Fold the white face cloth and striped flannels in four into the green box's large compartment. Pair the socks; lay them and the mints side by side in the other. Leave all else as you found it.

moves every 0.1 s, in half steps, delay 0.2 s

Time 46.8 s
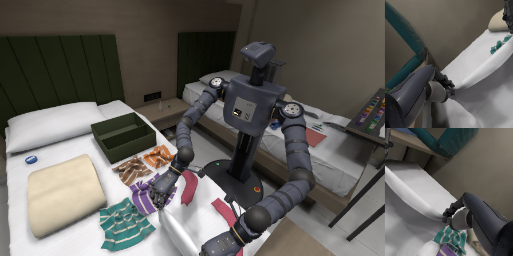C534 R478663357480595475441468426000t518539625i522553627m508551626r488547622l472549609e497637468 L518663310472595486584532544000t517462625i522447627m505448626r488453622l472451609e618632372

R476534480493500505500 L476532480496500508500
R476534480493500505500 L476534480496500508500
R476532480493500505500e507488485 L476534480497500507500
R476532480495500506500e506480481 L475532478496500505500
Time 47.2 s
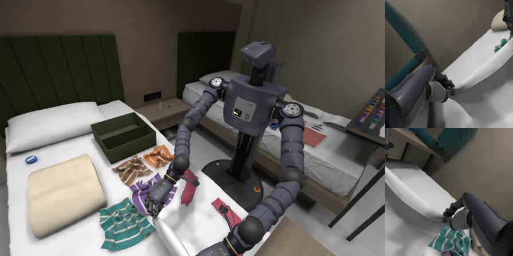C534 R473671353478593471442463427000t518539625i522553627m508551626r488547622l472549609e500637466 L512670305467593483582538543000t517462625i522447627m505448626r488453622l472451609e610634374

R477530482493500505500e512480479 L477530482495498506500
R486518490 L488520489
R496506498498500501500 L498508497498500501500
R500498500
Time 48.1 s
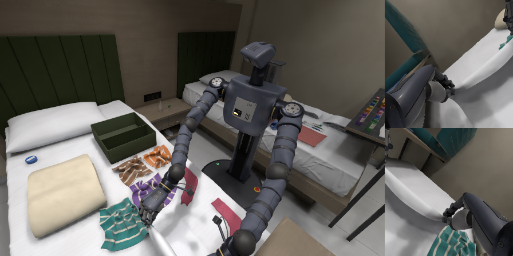C534 R467678348474591467444458429000t518539625i522553627m508551626r488547622l472549609e503633461 L507677301463591480580542542000t517462625i522446627m505448626r488453622l472451609e596632378

hold
R500500500
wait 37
R511506509502500499500e489504508 L510506507502500496500
R522512517505500497500e481504518 L523512515504500495500
R528514519507500495500e483508517 L531514520503500493500
R528514519507500495500 L529514521503498493500
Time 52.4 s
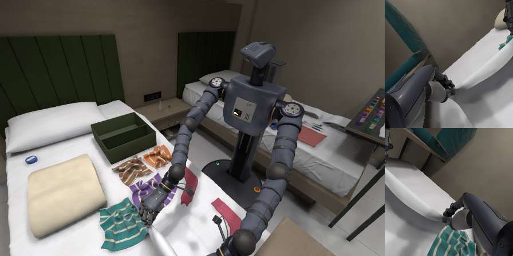C534 R468678349475591467444459428000t518539625i522553627m508551626r488547622l472549609e502634462 L508678301464591481581541543000t517462625i522446627m505448626r488453622l472451609e597633378

R528516519507498495500 L529516521505498494500e546512492
R525516519505498494500 L527516520505500494500
R523516515505500494500 L524516517504500492500
R522520514508500494500 L523520515504500492500
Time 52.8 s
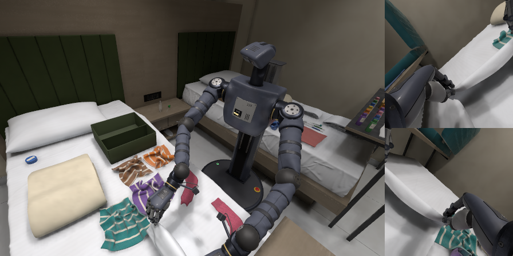C534 R474681353478593472443464426000t518539625i522553627m508551626r488547622l472549609e499636466 L515681306468593483582536545000t517462625i522446627m505448626r488453622l472451609e609638376

R521522512508500494500 L522522514504500492500
R521522512508498494500 L522522514504500492500
R521522512508498494500 L522522514506500491500
R519522513508500494500 L522522514506500491500
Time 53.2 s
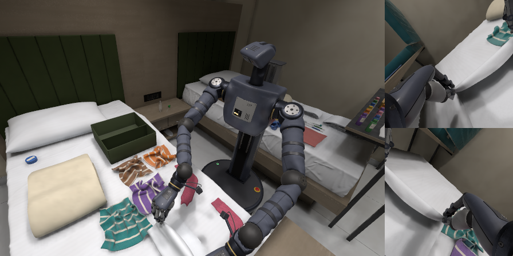C534 R479686356482596476441470425000t518539625i522553627m508551626r488547622l472549609e499638467 L520686309474595485584530546000t517462625i522447627m505448626r488453622l472451609e615639376

R521522512507500495500 L520522515504500492500
R521522512507500495500 L522522514504500492500
R518520512508500494500 L518520512504500492500
R514518510507500493500 L514518510504500492500
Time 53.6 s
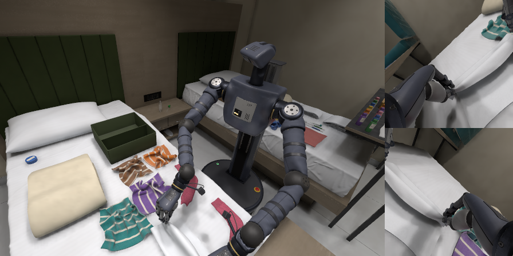C534 R484691359486597482441477423000t518539625i522553626m508551626r488547622l472549609e500640468 L525691312480597489585523547000t517462625i522447627m505448626r488453622l472451609e618641376

R510518510507500493500 L510518510504500492500
R511518512508500494500 L510516510506500491500
R512518511508500494500 L511518512506500491500
R513518508508500494500 L511518509504500492500
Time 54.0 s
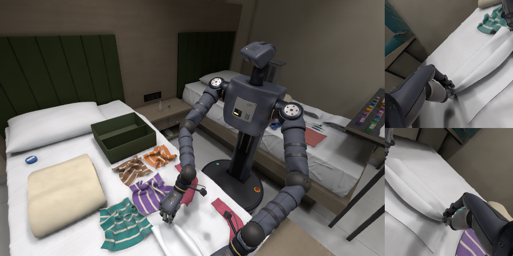C534 R487695361490599486440483422000t518539625i522553626m508551626r488547622l472549609e501642468 L528695315485598492586517547000t517462625i522447627m505448626r488453622l472451609e620641376

R511518509507500495500 L512520511504500492500
R511518509507500495500 L511518509504500492500
R506514505507500495500 L506514505503500493500
R501508502505500497500 L502508503504500495500
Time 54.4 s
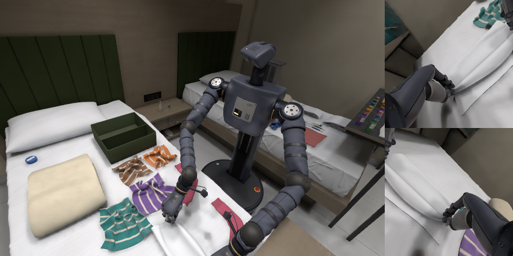C534 R490699364495600493440491421000t518539625i522553626m508551626r488547622l472549609e503642467 L531699317492600496587509548000t517462625i522447627m505449626r488453622l472451609e620642377

R500506500503500498500e498492494 L501508502502500496500
R501508502503500498500e497488492 L502508499502500496500
R501508502505500497500e500488493 L502508499502500496500
R501508502e501490492 L500506500502500496500
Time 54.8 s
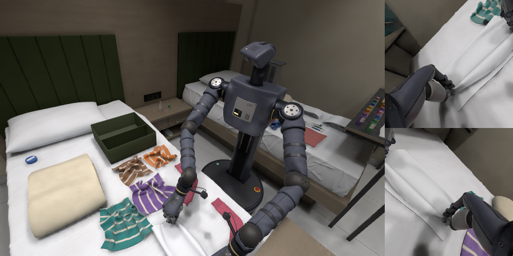C534 R491702365497600496439495421000t518539625i522553626m508551626r488547622l472549609e504642466 L532702318495600498587505548000t517462625i522447627m505449626r488453622l472451609e619642377

R500508500503500498500e500490493 L501508502501500494500
R500508500503500498500e501490494 L501506502501500494500
R501506502503500498500 L501506502
L500502500
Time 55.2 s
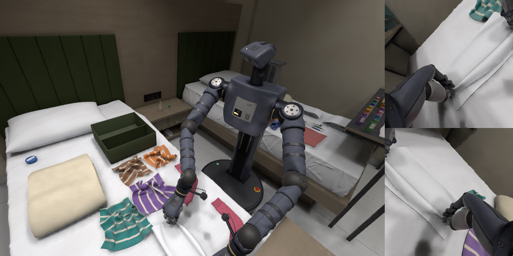C534 R492704365499600499439499420000t518539625i522553626m508551626r488547622l472549609e504639465 L532704318499600499588501548000t517462625i522447627m505449626r488453622l472451609e616642377

hold
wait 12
R501500502 L501500502
R502500503t502534483i497480491m497493495r499505501l499504501e492496503 L504500502t503467483i497520491m499506496r499495501l499496501
R503500505t499507496i499501498m496509499r499517501l498515501e490492503 L505500504t500493495i499500498m499491499r499482502l498484501
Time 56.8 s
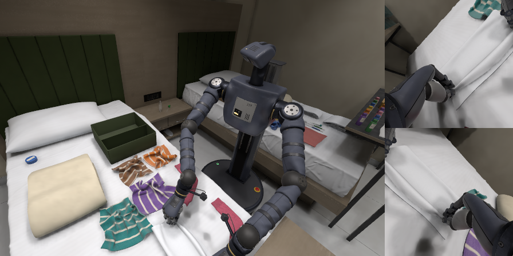C534 R492704365500600500439500420000t518539625i522553626m508551626r488547622l472549609e504639464 L533704318500600500588500548000t517462625i522447627m505449626r488453622l472451609e616641377

R502498503t497483500i499517500m498518500r499526500l499523501e491492501 L505500504t498516500i499483500m499479500r499472502l499477501
R505500504t498477500i499521500m498520500r500519499l501521500e494496502 L505498504t499522500i499479499m500481500r500480500l501477499
R507500503t498475500i499522498m499518500r501509499l502512499 L507498503t499524500i499479498m500483500r502492498
R507498503t500489500i500510499m499510500r501506499l502507498 L505498504t500511500i500490499m500493500r501495498l502493499
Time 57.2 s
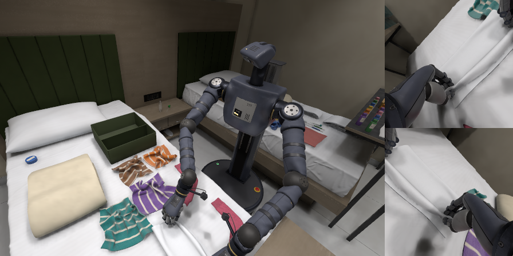C534 R493704366500600500439500421014t516533624i521562626m505563625r486567623l470567611e502638464 L534704319500600500588500548015t516467624i521438626m504435625r486432624l470432611e617642377

R507498503t500498499i500502499m500504500l501504499 L505498504t500502500i500498500
R505498504t500502500 L503500505
R503498505t500502500 L505500504
R505500504 L505500504
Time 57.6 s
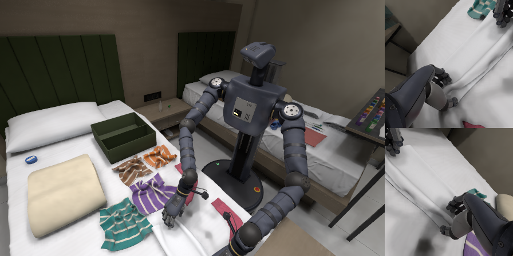C534 R494704367500600500439500420045t515516624i521577625m504576625r487575621l472577609e501638465 L535704320500600500588500548045t515484624i521423625m504424625r488425622l472422610e620642377

R505500504 L507498503
R507498503 L507498503
R505498504 L508498501
R507492503 L508494501
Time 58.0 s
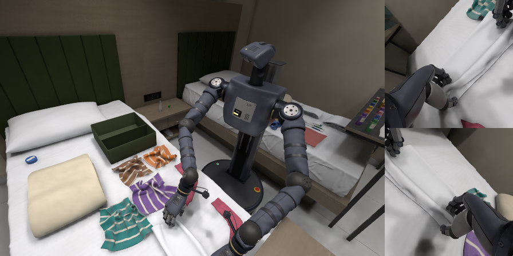C534 R495704368500600500439501421043t515518624i521576625m504576625r487576621l472578609e501638466 L535704321500600500588500548043t515482624i521425626m504424625r487424622l472422610e621643377

R507486503 L510490500
R508482501 L512486499
R507484503 L510484500
R505486504 L510484500
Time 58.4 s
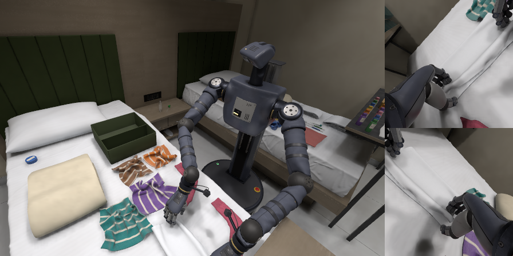C534 R496702369501600500439500420043t515518624i521576625m504576625r487576621l472578609e499638467 L536702322500600499588500548043t515482624i521425626m504424625r487424622l473422610e623642376

R505484504 L507484503
R505474504 L505476504
R501466504 L501466504e513482491
R501462504 L501460504
